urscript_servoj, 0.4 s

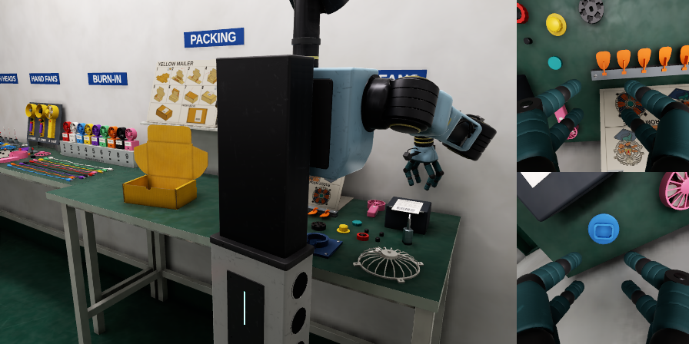R joints 68 20 -66 66 58 -91 -30, 602 -143 115, 12 -4 -99, 36 93 0, 43, tips 19 -29 131, 19 30 131, -19 30 131, -19 -30 131. L joints 68 37 -73 120 76 -101 -9, 378 93 157, 0 0 -100, -4 100 0, 44, tips 19 30 131, 19 -30 132, -19 -30 131, -19 29 131. Torso joints 718. Base. Camera -709 -475 455, 76 61 -24, 63 -78 0
servoj([1.1938, 0.3568, -1.1546, 1.1445, 1.0189, -1.5937, -0.5207]) # right
rq_move(156) # right
set_thumb([0.019, -0.029, 0.131]) # right
set_index([0.019, 0.030, 0.131]) # right
set_middle([-0.019, 0.030, 0.131]) # right
set_ring([-0.019, -0.030, 0.131]) # right
servoj([1.1823, 0.6539, -1.2703, 2.0977, 1.3320, -1.7684, -0.1532]) # left
rq_move(154) # left
set_thumb([0.019, 0.030, 0.131]) # left
set_index([0.019, -0.030, 0.132]) # left
set_middle([-0.019, -0.030, 0.131]) # left
set_ring([-0.019, 0.029, 0.131]) # left
set_torso([0.718])
set_base([0.000, 0.000, 0.0000])

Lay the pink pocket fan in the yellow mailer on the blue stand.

servoj([1.1394, 0.3231, -1.1769, 1.0661, 0.9771, -1.4980, -0.5408]) # right
servoj([1.1819, 0.6530, -1.2703, 2.0982, 1.3322, -1.7683, -0.1518]) # left
set_thumb([0.019, 0.030, 0.132]) # left
set_middle([-0.019, -0.031, 0.132]) # left
set_ring([-0.019, 0.030, 0.131]) # left
